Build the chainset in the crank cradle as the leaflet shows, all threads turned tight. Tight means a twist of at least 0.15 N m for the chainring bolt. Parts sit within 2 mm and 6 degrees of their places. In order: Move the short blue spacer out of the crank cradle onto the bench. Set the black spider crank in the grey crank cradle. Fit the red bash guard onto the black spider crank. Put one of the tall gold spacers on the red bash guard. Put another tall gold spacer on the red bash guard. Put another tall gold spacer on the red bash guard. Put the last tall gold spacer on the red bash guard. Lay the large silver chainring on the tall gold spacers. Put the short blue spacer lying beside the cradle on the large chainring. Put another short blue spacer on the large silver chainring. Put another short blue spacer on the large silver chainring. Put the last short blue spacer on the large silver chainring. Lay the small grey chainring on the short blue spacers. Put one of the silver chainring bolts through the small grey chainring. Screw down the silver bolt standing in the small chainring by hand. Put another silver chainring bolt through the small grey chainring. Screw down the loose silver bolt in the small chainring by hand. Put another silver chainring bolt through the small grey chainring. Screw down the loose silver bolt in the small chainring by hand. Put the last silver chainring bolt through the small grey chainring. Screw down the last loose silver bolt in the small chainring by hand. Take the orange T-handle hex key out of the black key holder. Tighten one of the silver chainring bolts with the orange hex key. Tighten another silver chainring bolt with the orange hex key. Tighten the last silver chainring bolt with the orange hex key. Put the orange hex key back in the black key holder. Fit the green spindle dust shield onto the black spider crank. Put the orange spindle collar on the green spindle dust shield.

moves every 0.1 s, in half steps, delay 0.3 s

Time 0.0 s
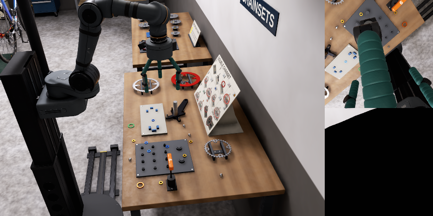C535 R489661523500600500508500400128e430584532

hold
R500502500
R500510500e500510500
R500522500e500524500
R500532500e500534500
R500540500e500538500
R500548500e500540500
R500550500e500540500
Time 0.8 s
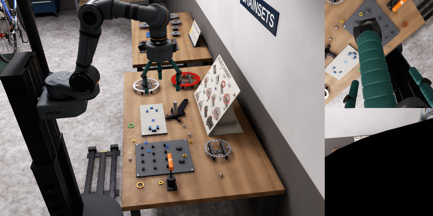C535 R489665523500600500508500400128e430588532

R500544500e500540500
R500538500e500540500
R500538500e500540500
R500540500e500540500
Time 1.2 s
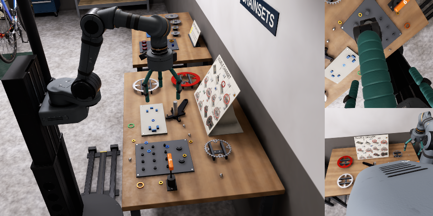C535 R489676523500600500508500400128e430597532

R500540500e500540500
R500540500e500540500
R500538500e500540500
R500540500e500540500
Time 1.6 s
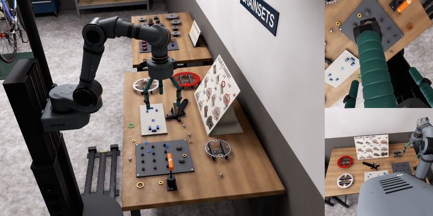C535 R489685523500600500508500400128e430606532

R500538500e500540500
R500540500e500540500
R500540500e500540500
R500540500e500540500
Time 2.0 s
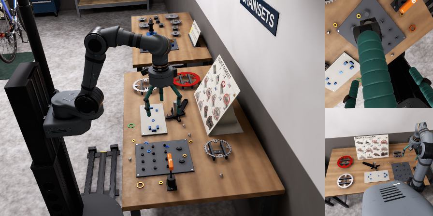C535 R489694523500600500508500400128e430615532

R500540500e500540500
R500540500e500540500
R500538500e500540500
R500538500e500540500
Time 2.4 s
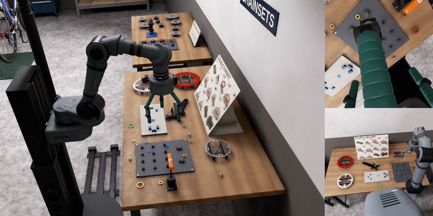C535 R489702523500600500508500400128e430624532

R500538500e500540500
R500532500e500540500
R500522500e500534500
R500512500e500520500
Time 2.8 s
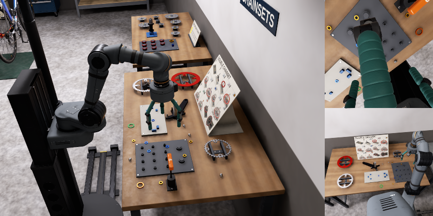C535 R489711523500600500508500400128e430633532

hold
hold
hold
hold
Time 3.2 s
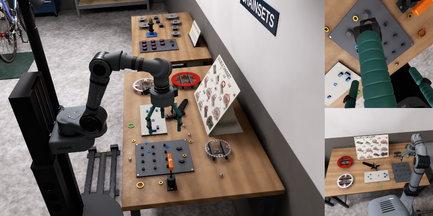C535 R489714523500600499508500400128e430638532

R489500515500494500460
R476496534500488500460
R463490558500482500460
R450488577500474500460
R439488592500468500460
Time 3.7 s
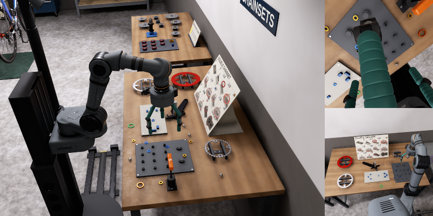C535 R487714525500600500511500401126e427637534

R434486599501466502460
R433486603501466502460
R433486603501466502460
R433486603501466504460
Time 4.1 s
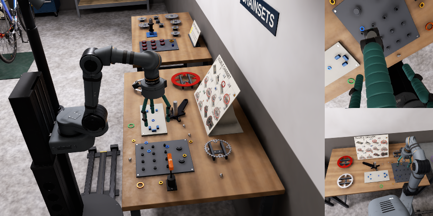C535 R474711545501600499534499406089e414634539

R433486600501466504463
R439488592501468502500e492502494
R446488581503474503500e510500487
R460490558503480503500e516498491
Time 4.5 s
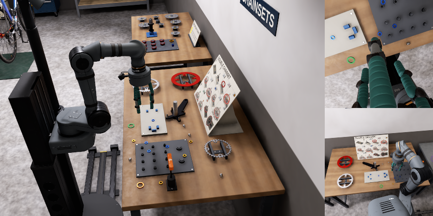C535 R461708565501600499554499416057e405635542

R477494538503486503500e513498497
R489498520
hold
hold
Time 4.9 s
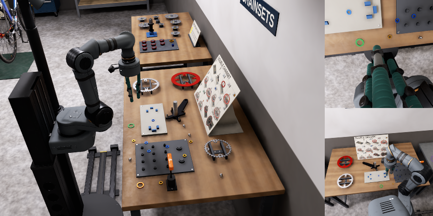C535 R450706581500600499570499428034e407635540

hold
R508514506500500500489
R517532514e521498509
R529554525500502500500
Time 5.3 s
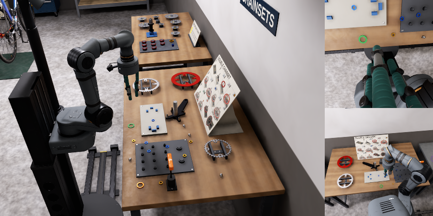C535 R450706582500600500570500429034e408635540

R540572531
R548586538
R552594542
R555598542502502499500
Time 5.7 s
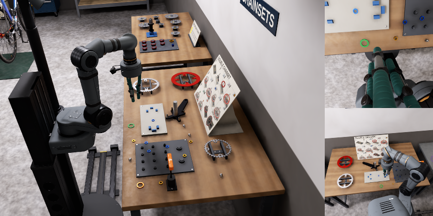C535 R455715586499600500569500428023e414634546

R554596541
R549588539503502497500
R541576536
R528556523
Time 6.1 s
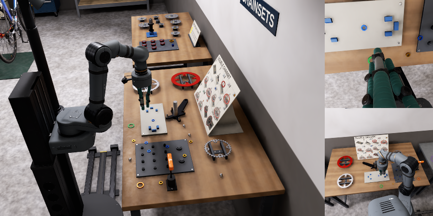C535 R467738596498600499569500427023e429638560

R517536514
R508516506
R503504500500500497500
hold
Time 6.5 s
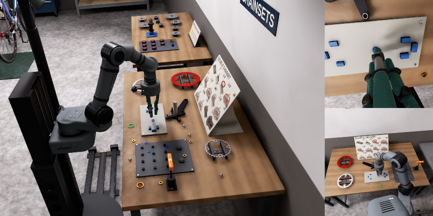C535 R474751601499600500568501427023e438643569

hold
R497514503
R493528501
R493530501
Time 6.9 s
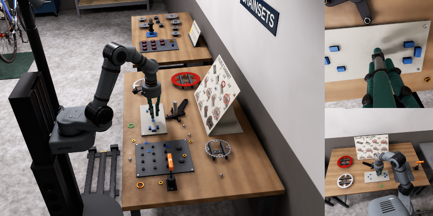C535 R474752601500600500568500427023e438643569

R496524501
R497520500
R497516500
R500508500
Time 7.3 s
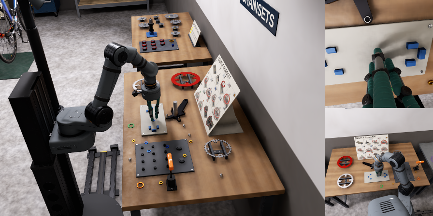C535 R473758602500600500568500427023e440644571

hold
hold
R500500500500500500490
hold
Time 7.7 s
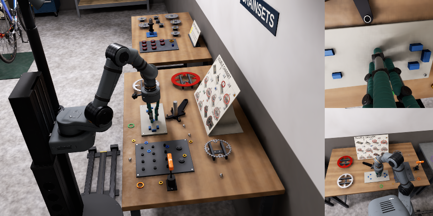C535 R472760601500600500568500427023e441645572

hold
hold
hold
R500500500500500500495
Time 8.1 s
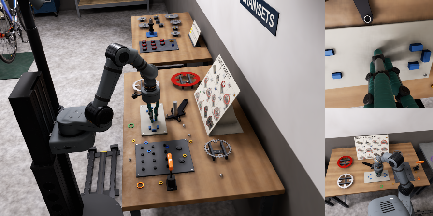C535 R472760602500600500568500427017e441645572

hold
hold
R500482500
R494466505
R470470523
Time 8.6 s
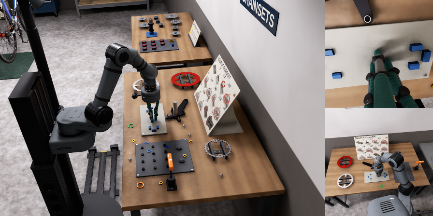C535 R472760602500600500568500427016e441645572

R444486545
R421496565500500500500
R409502573
R405506574
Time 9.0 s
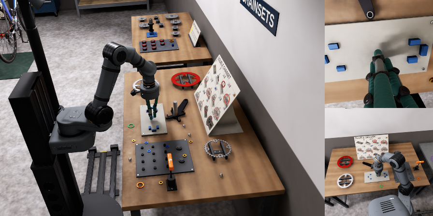C535 R466754607501600500568500427016e435642572

R408508571
R422514559
R441522545
R468528525
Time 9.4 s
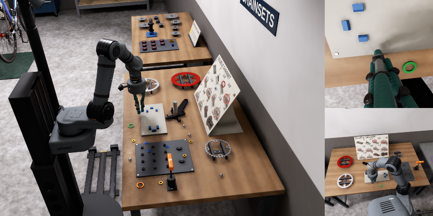C535 R446755623501600500568499427016e427641582

R492530509e505518515
R501518502e505512503
hold
R500500500
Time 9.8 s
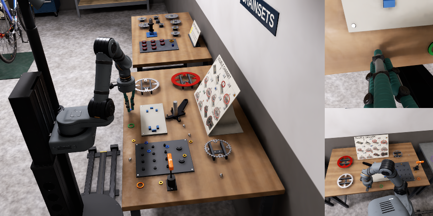C535 R437760629501600500568499427016e425644590

hold
hold
R502502499
R500504500
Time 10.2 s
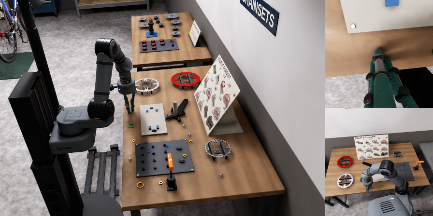C535 R438761629500600500568500427016e425644590

R500506500
R500506500
R500504500
R500504500
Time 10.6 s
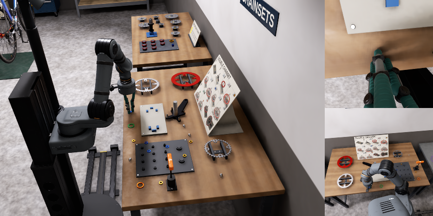C535 R438762629500600500568500427016e425645590

R500500500
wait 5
R500500500500500500510
R500500500500500500507
hold
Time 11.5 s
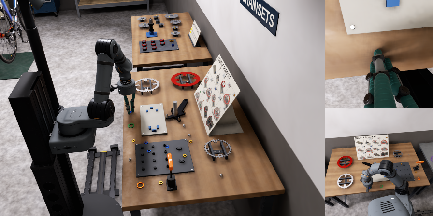C535 R438763629500600500568500427016e425645590

hold
hold
hold
R502484499
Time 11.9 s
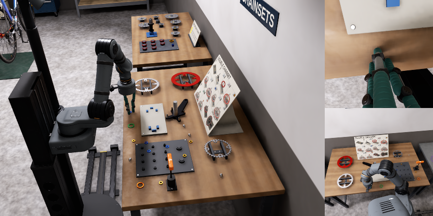C535 R438763629500600500568500427023e425645590

R507468496500500500511
R533460490500498500500
R562460483500496500500
R587458478500494500500
R600458472500494500500
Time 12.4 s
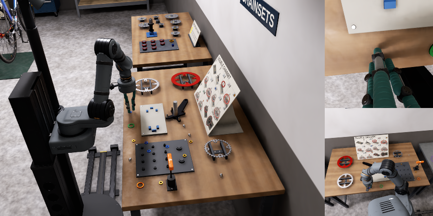C535 R441757628500600500569500427027e426643586

R603456472500494500500
R604456471500494500500
R604454471499494498500
R606454473499494498500
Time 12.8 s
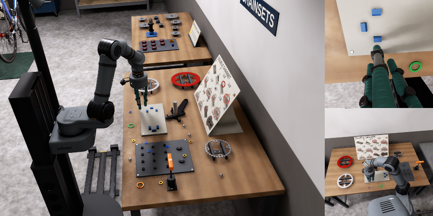C535 R462747622500600501572501431034e433642580

R604454474499494498500
R601456474499494498500
R594464477499494498500
R584476478500494497500
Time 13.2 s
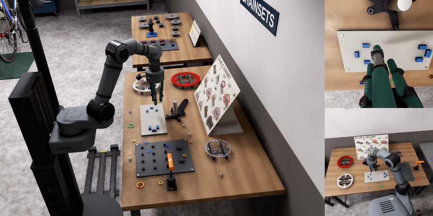C535 R485737616499600501575501434034e443645578

R561490485
R538498492499498498500
R517500498
hold
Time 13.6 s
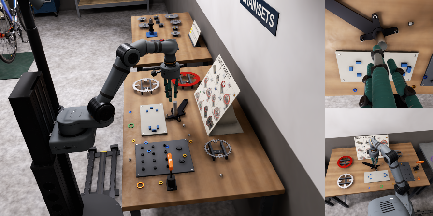C535 R502731611499600501577501437034e453651579

hold
R500500500
R500504500
R501518502
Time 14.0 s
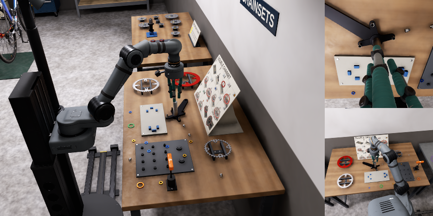C535 R504731611499600500578500437034e454652580

R503534500
R503548500
R501554502
R500548500
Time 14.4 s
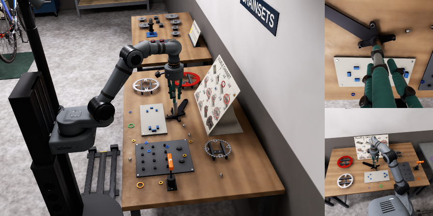C535 R505736611500600500578500437034e455653580

R500536500
R500520500
hold
hold
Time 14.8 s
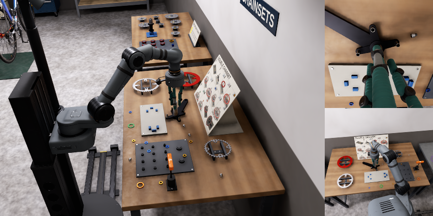C535 R505746611499600500578500437034e457655581

R500500500502500499466
R500500500
hold
hold
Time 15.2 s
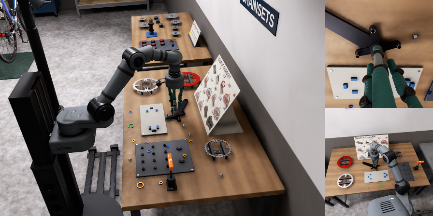C535 R505746611500600501578500437030e457655580

hold
hold
hold
hold
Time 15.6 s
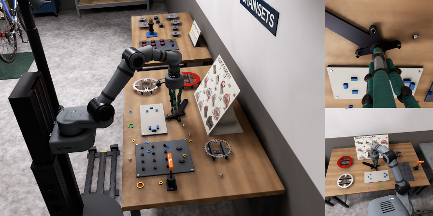C535 R505746611500600501578500437023e457655580

R500482500
R500462500
R500438500500500500500
R498424501500502500500
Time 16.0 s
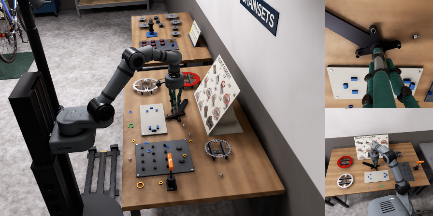C535 R505744611500600500578500437023e457655580

R491430505502514499500
R481448508502530499500
R475468511500548500500
R472484511500564500500
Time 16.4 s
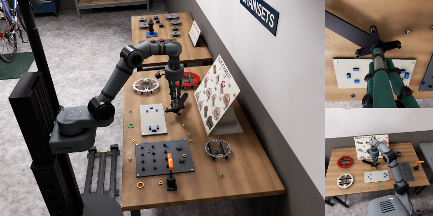C535 R504730611500600500573500431023e454651580

R471494512500570500500
R469496513503570500500
R466500513503572500500
R465504514503572500500
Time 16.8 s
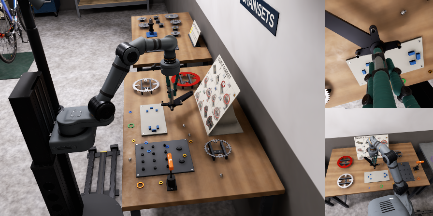C535 R499727613500600499538499408023e449648581

R463510516501572502500e480492496
R463514516501572502500
R466514513501572502500
R466512513502572499500
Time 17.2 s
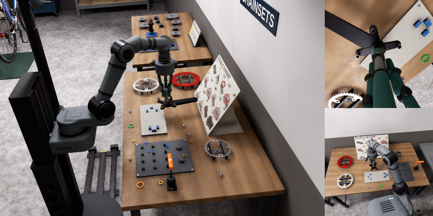C535 R491729617500600500484500401023e444645581

R466512513500572500500
R468512512500572500500
R468512512500572500500
R466512513500572500500
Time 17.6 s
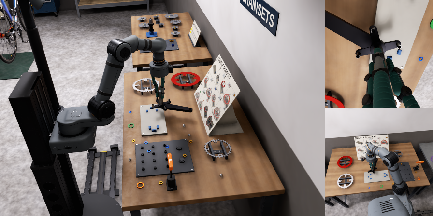C535 R483733620499600500429500429023e440643582

R466510513500572500500
R466510513500572500500
R471510512497564500500
R474508509497554500500
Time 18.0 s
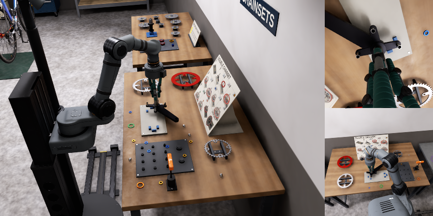C535 R476735622499600501404500471023e436641583

R482508507500538500500
R490506503500524500500
R494502500497512500500
hold
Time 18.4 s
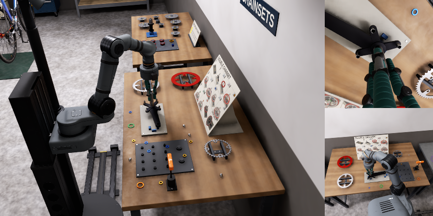C535 R471738625500600501401500511023e433640584

hold
hold
hold
R500500500496502501500
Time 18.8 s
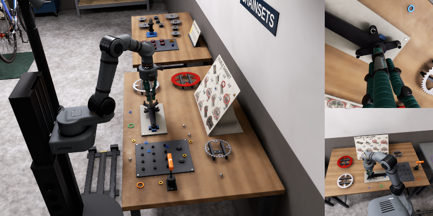C535 R470739625500600500401500517023e433640585

R501502502493502501500
R503504503
R503504500499500498500
R502504499
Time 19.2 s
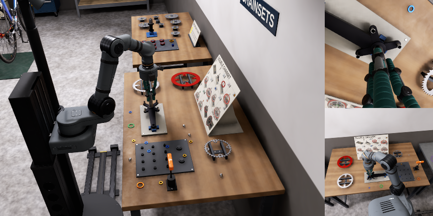C535 R470739625499600498402500518023e434641587

R499504498
R500504500
R500504500
R500504500
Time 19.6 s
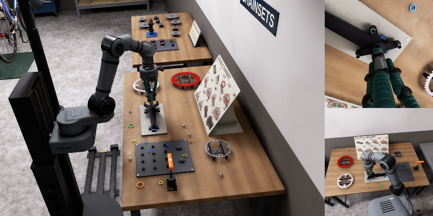C535 R471741625500600498402500518023e434641587

R500504500
R500502500
R499502498
R499502498
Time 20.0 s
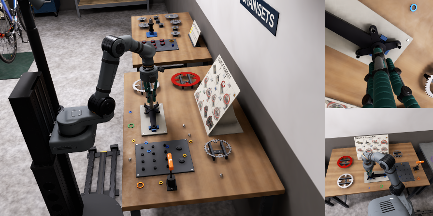C535 R471742625500600498402500518023e435642588

R500502500
R500502500
R500498500
hold
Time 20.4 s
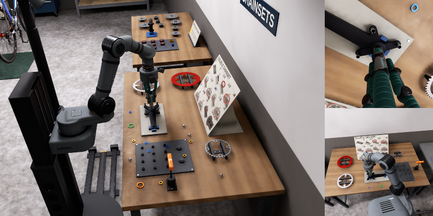C535 R471743625500600498402501518023e435642588

hold
hold
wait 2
R500500500500500500511
hold
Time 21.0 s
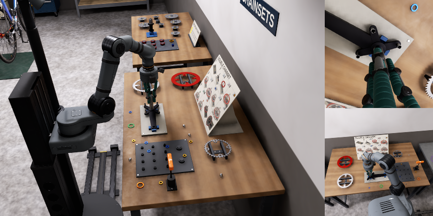C535 R471743625500600498402500518023e435642588

hold
hold
hold
hold
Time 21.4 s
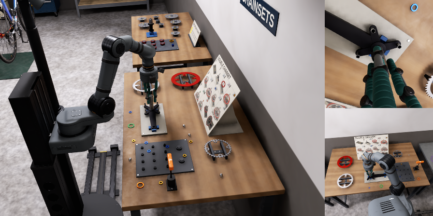C535 R471743625500600498402500518034e435642588

R500486500
R500468500
R500452500
R499444498
R500452500
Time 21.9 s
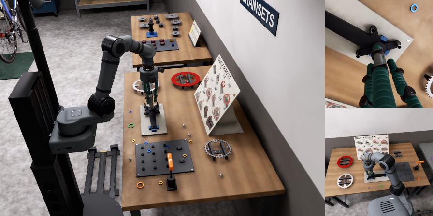C535 R471740625500600498402500518034e434641587

R500468500
R500486500
R500496500
hold
